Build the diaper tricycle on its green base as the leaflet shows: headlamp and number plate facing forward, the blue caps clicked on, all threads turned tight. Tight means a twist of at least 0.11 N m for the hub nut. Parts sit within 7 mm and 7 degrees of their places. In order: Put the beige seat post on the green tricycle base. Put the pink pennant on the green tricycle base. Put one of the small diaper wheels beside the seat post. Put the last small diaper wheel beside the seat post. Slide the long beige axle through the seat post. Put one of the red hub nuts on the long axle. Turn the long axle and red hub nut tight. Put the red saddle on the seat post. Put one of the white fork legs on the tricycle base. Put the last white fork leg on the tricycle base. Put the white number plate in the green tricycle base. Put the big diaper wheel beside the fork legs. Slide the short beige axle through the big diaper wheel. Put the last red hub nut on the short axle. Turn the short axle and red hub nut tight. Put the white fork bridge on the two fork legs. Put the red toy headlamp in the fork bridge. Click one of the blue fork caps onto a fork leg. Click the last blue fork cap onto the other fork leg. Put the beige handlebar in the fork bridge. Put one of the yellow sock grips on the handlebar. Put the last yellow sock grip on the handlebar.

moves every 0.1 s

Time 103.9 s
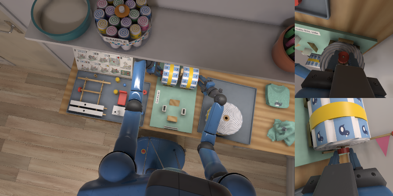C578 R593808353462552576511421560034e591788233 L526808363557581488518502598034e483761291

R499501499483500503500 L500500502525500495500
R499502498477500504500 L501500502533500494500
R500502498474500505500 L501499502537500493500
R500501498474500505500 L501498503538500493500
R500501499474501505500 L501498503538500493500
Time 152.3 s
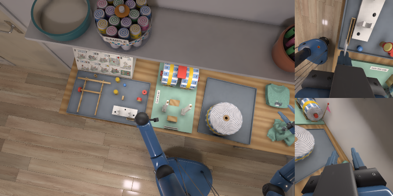C578 R688746289473543586549429551046e666760180 L496811276496600501515500599003e526760203

L558491492499498502500
L560494493499499500500
L560498492499501498500
L560503490499502496500
L557506488500502496500
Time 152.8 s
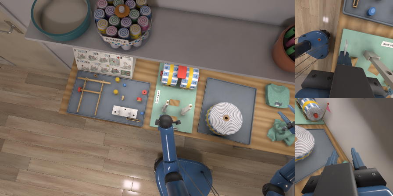C578 R688746289473543586549430551046e666760180 L525809272497600500515501599003e537764194

L549508489500502497500
L538509490
L524510494
L513509496
L506505498500500499500
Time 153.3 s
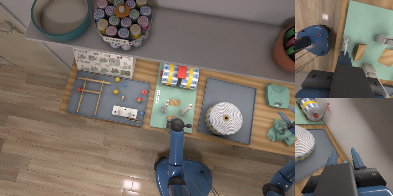C578 R688746289473543586549430551046e666760180 L543814267499600500517500599003e541766189

hold
L500500500
hold
hold
L500502500500500499500
L500504501
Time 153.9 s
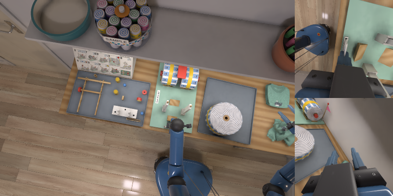C578 R688746289473543586549430551046e666760180 L544815268501600500517500599003e541766188

L500505500
L500506500
L500507500
L500507500
L500506500500500499500
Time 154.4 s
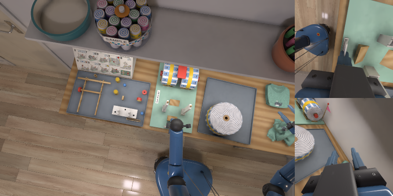C578 R688746289473543586549429551046e666760180 L544819268501600500517500599003e541766188

L500504500
hold
hold
L500500500
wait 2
L500500500500500500517
hold
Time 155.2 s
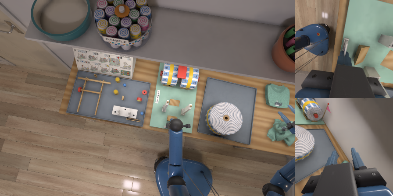C578 R688746289473543586549429551046e666760180 L544820268501600500517500599003e541766188

hold
hold
hold
hold
R499499497499501500540 L500497500
R497497493498502501540 L500493500
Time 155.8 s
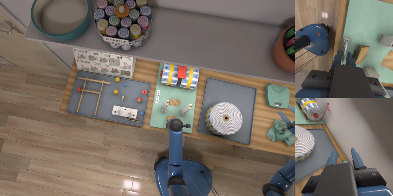C578 R688746288473544586550430551046e666760179 L544819268501600500517500599020e541766188

R490502487494505503540 L500487500
R481512480489510504540 L500482499
R471523474484515506540 L504480498501501500500
R463532470479518508535 L512481495503503499500
R459539468477520509500 L526483498507508498540
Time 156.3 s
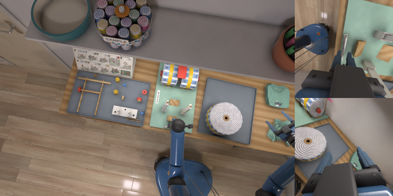C578 R676755277486562577567448553088e657765171 L546810267502600502519498598020e542766187

R459542469477521509500 L542484505513514496540
R459543470477520509500 L552483515517519495540
R460544471478520509500 L555482526519522494540
R460546472478519508500 L554482535520524493540
R459546473478519508500 L553483540520525492540
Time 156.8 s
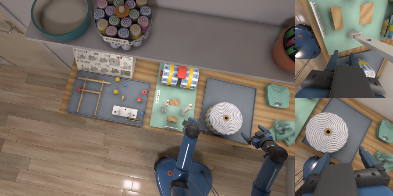C578 R654779260499588548591481537094e648767162 L573801277516594529550466580044e545766185

R462544477481517508500 L553485541520525491540
R467541481484515507500 L554487539519525490536
R476534486488511505500 L556489537519526489500
R487524493493506503500 L558492535519526489500
R494514497496502502500 L553497531516522490500
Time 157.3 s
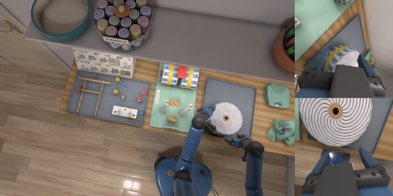C578 R638799251499597524599497517094e646767161 L603795298550575544569435532094e550763197

L543502526512516492500
R499500500500500501500 L530505519508510494500
L517507512504505497500
R500499500 L508506506
hold
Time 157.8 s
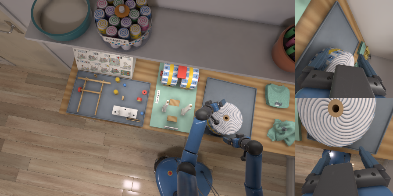C578 R638801251497597522599499516094e646767162 L618797307564564543567426511094e554759206

hold
hold
R500500500 L500500500
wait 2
R500504501 L503502502
R500509502 L506505503501500500500
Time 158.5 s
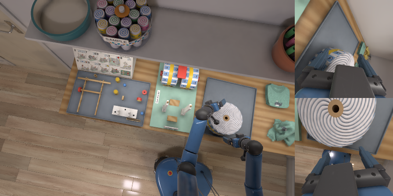C578 R638801251497597522599499516094e646767162 L618797307564564543567426511094e554758207

R500514503 L509509505501501500500
R499518505 L511511507
R499517505 L511510506
R499512505 L509508504
R499507504 L507505501
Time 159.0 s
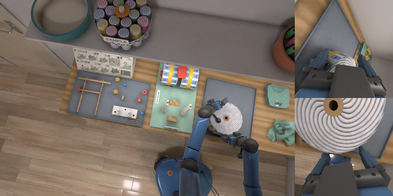C578 R637810254497597522599499516094e646767162 L624803310564564543567426510094e557756211

R499504504 L505502498
R498501508 L504500494
R496500510 L504499490
R496498511 L504498489
R495496511 L504498489
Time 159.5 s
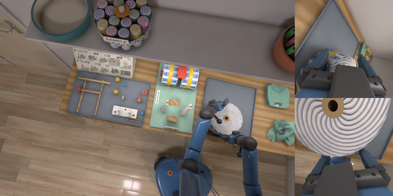C578 R637811254498598520599499516094e645766165 L625802310563563545568427507094e557756210

R494491510504500502500 L502494489496499500500
R491485508505500504500 L499488486496499502500
R485477502507499509500 L493478479498498506500
R477472496509498514500 L486469472499497511500
R470470492511498518500 L481462468500497516500
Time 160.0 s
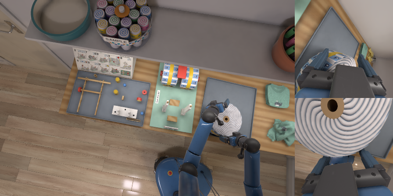C578 R632804252487597522598509518094e646767161 L620791306555567550576435505094e556760204

R466469491512498521500 L478461466502496518500
R464472491513498522500 L476464466503495518500
R462475492513498523500 L475468466502495518500
R460478492513498523500 L475471466503494519500
R459479492513498523500 L474474466504494519500
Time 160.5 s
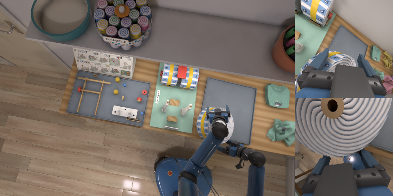C578 R613794242451580533587542527094e647768145 L606769293524574563594467503094e556763195

R458480493513498522500 L474477466504494518500
R458481493513498522500 L473479467505493518500
R457482495513498523500 L473482468506492518500
R456483496513498523500 L472484469506492517500
R456482499513498522500 L472485471506492517500
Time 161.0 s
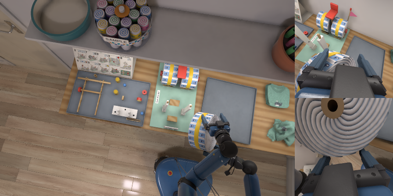C578 R591789234422549539563565542094e650766132 L591755280492565576600503508094e555765186

R456481501513498522500 L471486474507491517500
R455480504513498523500 L470486478507491517500
R454478508513497523500 L470486481507491517500
R453474513512497522500 L469484487508491516500
R452470517511498521500 L467482493508491515500
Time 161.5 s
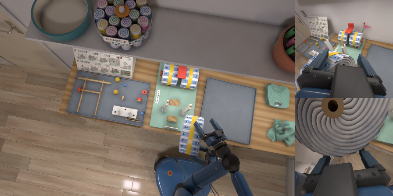C578 R567784232407510536532573560094e652767138 L575744272465542583591535521094e550767178

R453468522509498519500 L466482500506491513500
R456468524507499515500 L466485505504493509500
R464473521504501510500 L470491505503494504500
R473479516502501507500 L475498502501495500500
R483483512 L482502498500496498500
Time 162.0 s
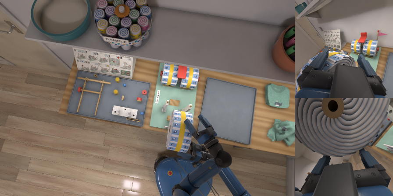C578 R547777239406490532515572568094e644768154 L561735276453527584582550529094e547767177

R490485509 L489503496
L494505495
hold
R500487507
hold
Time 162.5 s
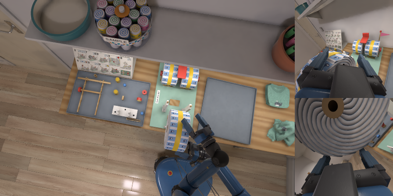C578 R543776240406489532515572568094e642767156 L557734276453527584581550530094e547767177

hold
hold
R500486508501502504500 L499506496
R500487511 L499506499500496498500
R500487514500502505500 L500507502
R500488516 L500508505499497498500
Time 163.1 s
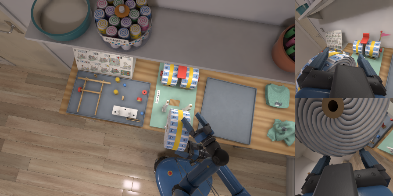C578 R543776241406488531514572568094e641767157 L557734278452526584581551531094e547767178

R501489518500502505500 L500510507
R502490519499502504500 L501511509498497497500
R503491519498502504500 L501513510497497497500
R503491520497502504500 L502514512496497497500
R503492523495502505500 L503518517494498497500
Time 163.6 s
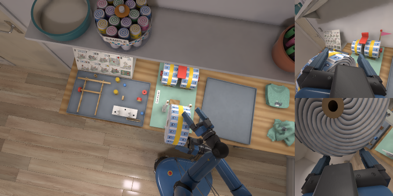C578 R544778248406488532513574566094e639767162 L558738286452529583580553528094e550766183

R503493526493502505500 L504522522492498498500
R504494527491502505500 L504526525490498498500
R504494527489502505500 L504528526488498498500
R503494525487502506500 L504530524486499498500
R504494524486503506500 L504532522485499498500
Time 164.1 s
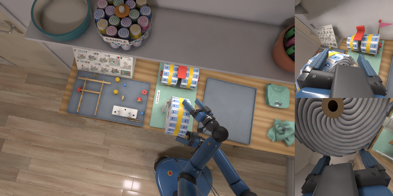C578 R546781258406491534510586551094e636765169 L561749302453543577580559515094e555763195

R504494523485503506500 L504534520484498499500
R504494522484503506500 L504535518483498499500
R504495521483503506500 L503536515483498498500
R504497521483503506500 L502537513483498498500
R504499521484503505500 L501537510484498499500
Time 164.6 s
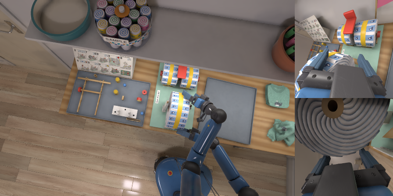C578 R547784264407497536506597524094e635764174 L564766315455564563579561494094e560756210

R504499520486503505500 L501534506486497499500
R504498517489504504500 L500527501489496499500
R504497514492504504500 L498519497493496499500
R503495512495504503500 L498512494496496499500
R503495511496504503500 L498508492497495499500
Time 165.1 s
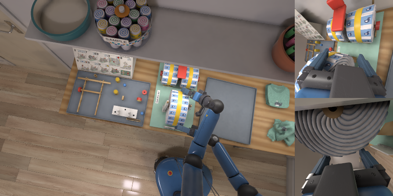C578 R547786268407500536503600509094e634763177 L566777321456573552578560482094e561751218

hold
hold
L497503492
hold
hold
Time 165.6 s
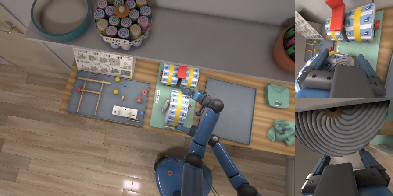C578 R547787268407500536502600508094e634762177 L566778321456574551578559482094e561750218

hold
R504494509498503502500 L497504490
R505495508 L497505490500494500500
R504496509498503502500 L498506491499494500500
R503496511497503502500 L498507492498494500500
R503496512496503503500 L498509493497494500500
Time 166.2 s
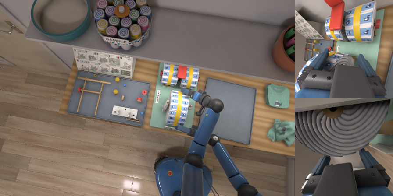C578 R548787268406500535502600507094e634762178 L566779321455574550578559482094e562750219

R503497512496504503500 L498511493497495500500
R503498512495504502500 L498512493497495500500
R503498512495504502500 L497511493497495499500
R503497512 L497509493
R503496511497504502500 L498507492498495500500
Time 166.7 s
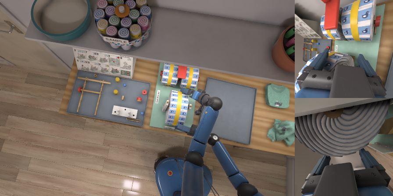C578 R548789268406501535501600502094e633762179 L566784322456576547578558479094e562749221

hold
R503494511
hold
hold
R502495510 L497504491
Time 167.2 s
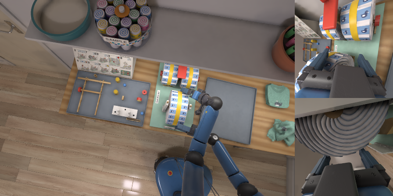C578 R548790269406501535501600502094e633762179 L566784322456577546578558478094e562748221

R502496511497504502500 L497507492498494500500
R503497512496504502500 L497509492
R503499512496504502500 L497511492498495500500
R503502512496504502500 L497514492497495500500
R503503512496504502500 L497515492497495500500
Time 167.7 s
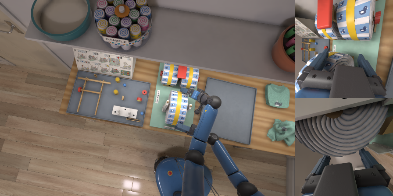C578 R548793269406501535501600498094e633761181 L566789323456578544578558476094e562747223

R503503512496504502500 L497515492497495500500
R503503511496504502500 L497514491
R503502511 L497512491
R502502511 L497510491499494500500
R502499511 L497507491
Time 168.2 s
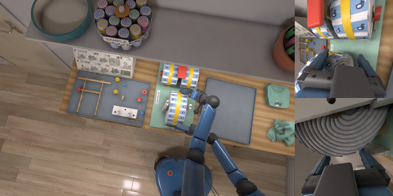C578 R548797270406502535500600496094e632760183 L566794323456579542578557475094e563746224

R502497511 L497505491
hold
L497503490
hold
hold
R502496505 L497502496
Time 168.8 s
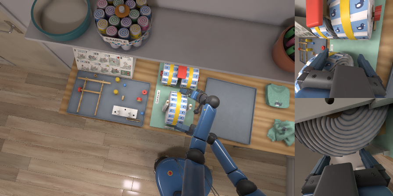C578 R548797270406501535500600496094e632760184 L566795323456579542578557475094e563746224

R501497500 L498501501
R500498498 L499500503
R500499496 L500499503
R504500496 L501495501
R509499495 L503493497
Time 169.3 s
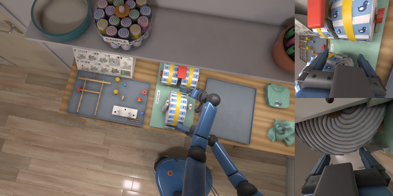C578 R550797268407501538499600495094e633761180 L566794324454579540579557478094e564743227

R515499493 L506489494
R520499490 L508485493
R526496489501500500500 L511481492
R532491488502501500460 L512478491500499500460
R542482490505502500460 L512470494502496499460
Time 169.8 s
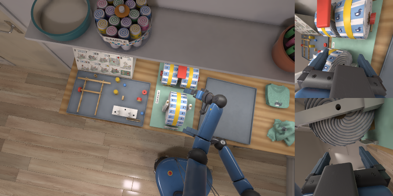C578 R564794263408501539499600497094e640765170 L572784320454579539580557479094e566744225

R549474493507503499460 L509463498504492498460
R554471497507504497500 L497463500506488497500
R556471500507505495500 L484470500509485496460
R557471504507506493470 L479482499508488497460
R557471506506507491500 L482492498505492498500
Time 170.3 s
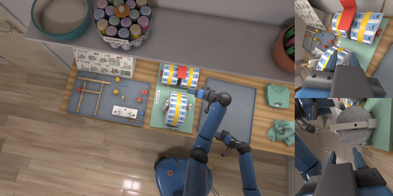C578 R594778263412504547509599509054e646768156 L567769320450577539585553504032e566743226

R557471508505508489500 L489498499503496499500
R557471509504509489500 L497499500
R558470510503510488500
R557470510502511487500
R552472508501511488500
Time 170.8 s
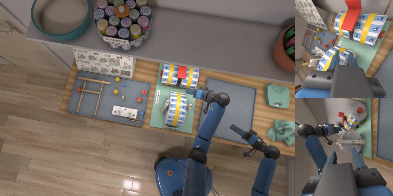C578 R625763267425520563533594511050e648768154 L566769320449577539585552507028e565744225

R544475506500511490500
R531481506500508493500
R518487506500506495500
R508493505
R503498502
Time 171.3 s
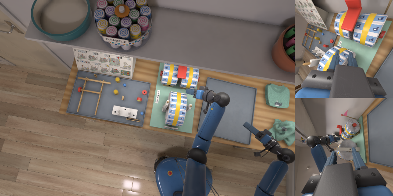C578 R637756270435527571543590506050e650767158 L565769320449577539585552507028e565744225

hold
hold
R499499500
R499496500e500497500 L500496500e500496500
R500492500e500493500 L500493500e500492500
R500492500e500492500 L500492500e500492500
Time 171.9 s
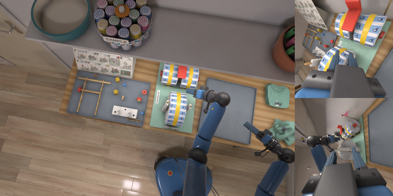C578 R637754270435527571543590506050e650766158 L566767320449577539585553507028e565742225

hold
hold
hold
hold
B501502500
B504507500
